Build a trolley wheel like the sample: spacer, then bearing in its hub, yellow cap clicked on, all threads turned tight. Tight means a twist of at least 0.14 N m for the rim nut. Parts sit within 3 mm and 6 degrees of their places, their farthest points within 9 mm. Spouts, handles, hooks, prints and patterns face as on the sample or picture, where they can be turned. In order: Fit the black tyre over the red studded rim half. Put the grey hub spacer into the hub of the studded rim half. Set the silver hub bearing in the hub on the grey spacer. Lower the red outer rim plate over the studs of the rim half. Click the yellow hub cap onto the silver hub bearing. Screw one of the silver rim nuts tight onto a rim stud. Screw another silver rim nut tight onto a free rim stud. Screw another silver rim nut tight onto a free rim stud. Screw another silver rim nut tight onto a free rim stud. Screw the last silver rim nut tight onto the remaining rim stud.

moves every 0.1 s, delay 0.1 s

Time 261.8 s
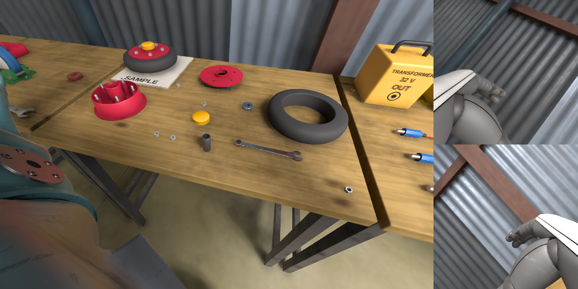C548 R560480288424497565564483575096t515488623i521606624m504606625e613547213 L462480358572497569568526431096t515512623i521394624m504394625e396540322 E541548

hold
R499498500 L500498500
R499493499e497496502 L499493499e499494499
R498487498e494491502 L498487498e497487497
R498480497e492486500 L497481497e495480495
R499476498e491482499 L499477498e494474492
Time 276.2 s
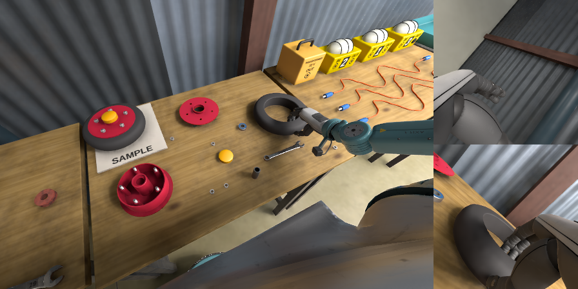C554 R572628365486591539469459586035t516525624i521575625m505575625e625548286 L362480272466497594591526533096t515512623i521394624m504394625e378526179 E475554

hold
hold
R500487500
R499473500e506493485 Le500500499
R493459498502497500500e507486482 Le500500499
R486452493501494499500e506482483 Le500500499
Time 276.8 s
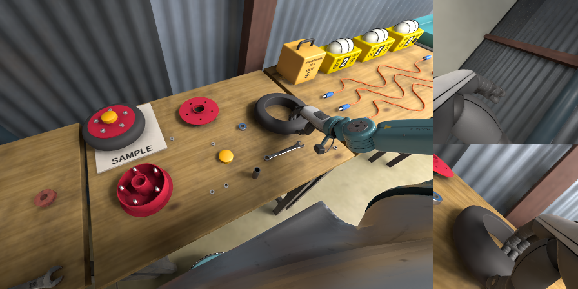C554 R572624364486592538469460586035t516524624i520574625m504574626e626546283 L362480272466497594591526533096t515512623i521394624m504394625e378526178 E475554

R478461488500491499500t505527482i500475488m500490498e503483488
R471467486499489499500
R474477487499490499500t499483510i501507504m499508507
R485488493t499485509i500504503m500506506
R495497498500498500500t499488508i500503503m500504505
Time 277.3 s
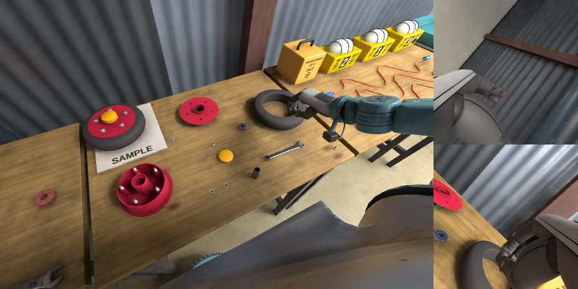C554 R561605359483592535456461581000t517552616i521558623m504552620e628537279 L362480272466497594591526533096t515512623i521394624m504394625e378525178 E475554

Rt499497504i500499502
Ri500497500m500496500
Rt500504500i500494500m500496500
R500496500500501500500i500494500m500496501
R501490501500502500500i500495500m500496500
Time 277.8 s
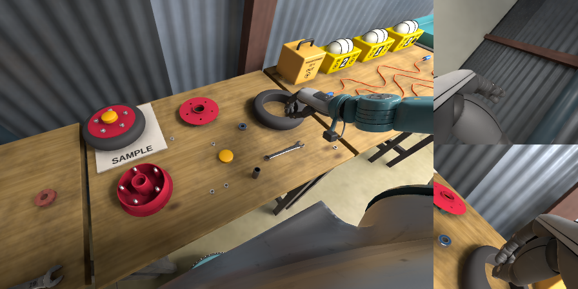C554 R560605358482592534454461580000t515542625i521558625m504554625e628537279 L362480272466497594591526533096t515512623i521394624m504394625e378525178 E475554

R503493504500506500500i500494500
R505503509501511500500t502516493i499488495m500495497
R508514515501514501500t501509496i500495497m500501499
R511521519502515501500t500488500i500514500m500517501
R512523519502514501500t500467502i501527501m500529502
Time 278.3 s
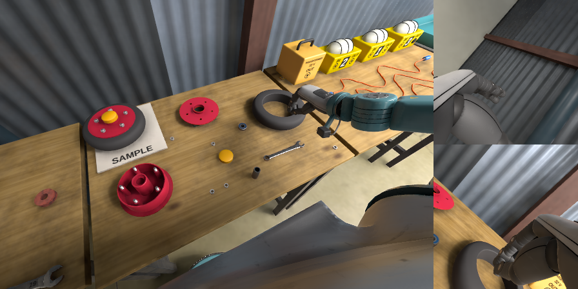C554 R562605362487592537466460585000t515545624i521553625m504551625e627538281 L362480272466497594591526533096t515512623i521394624m504394625e378525179 E475554

R510521517502512501500t500462501i500531500m500531500
R508516513501509501500t500472500m500522499
R506512509501506501500
R504507505
R501503502500501500500
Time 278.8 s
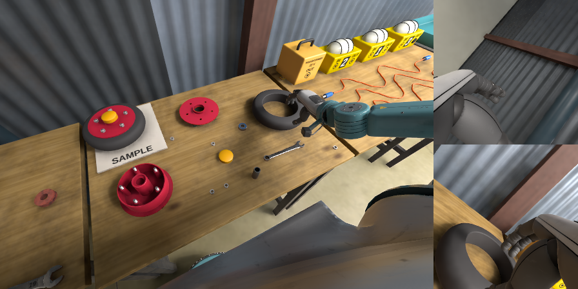C554 R567614370492591542483458589062t515508625i521585625m504586625e624543290 L362480272466497594591526533096t515512623i521394624m504394625e378525178 E475554

hold
hold
hold
R500511499
R500521499
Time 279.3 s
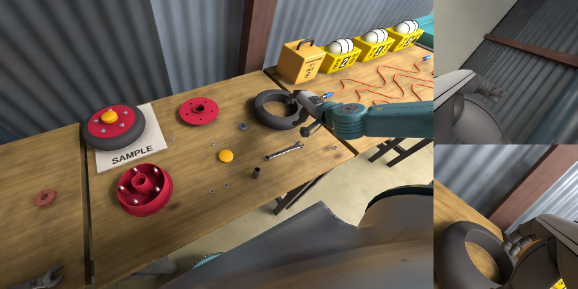C554 R567615370492591542484458589065t515507624i521586625m504587625e624543291 L362480272466497594591526533096t515512623i521394624m504394625e378525178 E475554

R500527500
R500525500t500504500i500497500m500497500
R500520499t500506500i500495500m500495500
R501513499i500494500
R500507500t500505500i500495500m500495500
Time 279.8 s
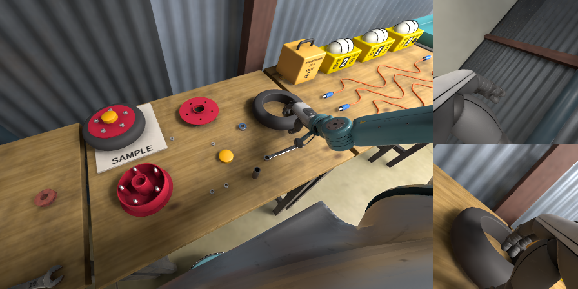C554 R567627370492591542484458589058t515510624i521583625m504583625e620546297 L362480272466497594591526533096t515512623i521394624m504394625e378525178 E475554

Rt500504500i500495500m500495500
R500500500t500504500i500495500m500495500
Rt500504500i500495500m500495500
Rt500504500i500495500m500495500
Rt500504500i500501500m500495500
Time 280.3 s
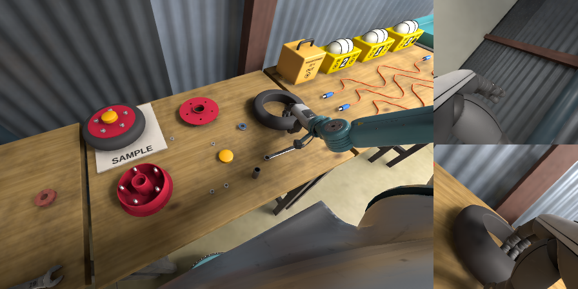C554 R567628370492591542484458589046t515516624i521576625m504577625e620547298 L362480272466497594591526533096t515512623i521394624m504394625e378525178 E475554

Rt500504500m500501500
Rt499500500
Rt501521495i499484497m500492498
Rt504542484i499469491m500483495
Rt507555470i499460484m500477492
Rt507553471
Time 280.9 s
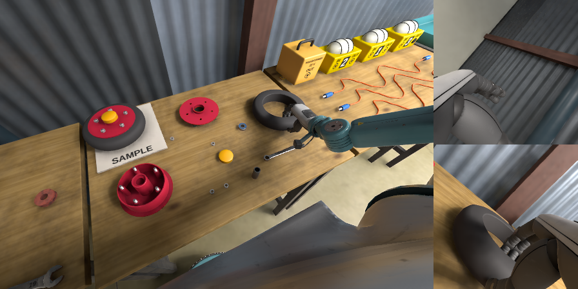C554 R567628370492591541484458589037t515522624i521574625m504574625e620547298 L362480272466497594591526533096t515512623i521394624m504394625e378525178 E475554

Rt507554470i499460483m501477491
hold
Rm501476491
hold
hold
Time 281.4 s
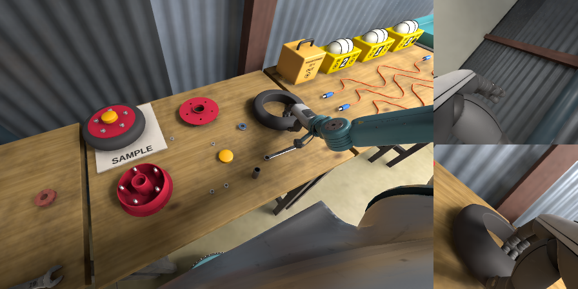C554 R567628370492591540484459590036t515523624i521573625m504574625e620546297 L362480272466497594591526533096t515512623i521394624m504394625e378525178 E475554

R500487500
R499474499
R494460498502497499500
R487451493501493499500
R479453487501490499500
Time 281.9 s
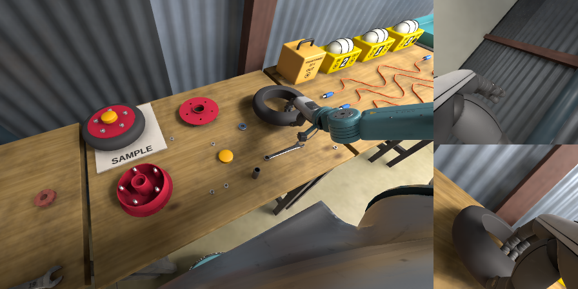C554 R566618369493592538481461590036t515523624i521573625m504574626e622544293 L362479272466497594591526533096t515512623i521394624m504394625e378525178 E475554

R472460484501488499500
R468468482500485498500
R466472481499483498500
R465476479499481499500
R464479479500481500500
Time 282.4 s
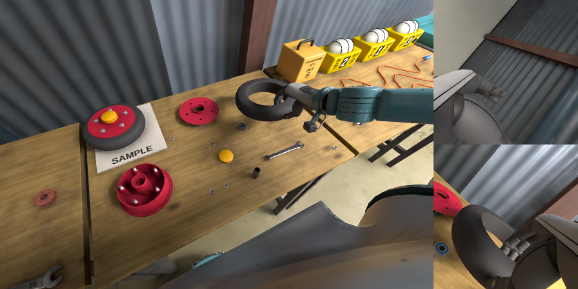C554 R551602359487594530458467585036t515523624i521573625m504574626e625539287 L362480272466497594591526533096t515512623i521394624m504394625e378525178 E475554

R463482479500481500500
R462485478500480500500
R461488477500480501500
R460490476501481502500
R460492477501482502500
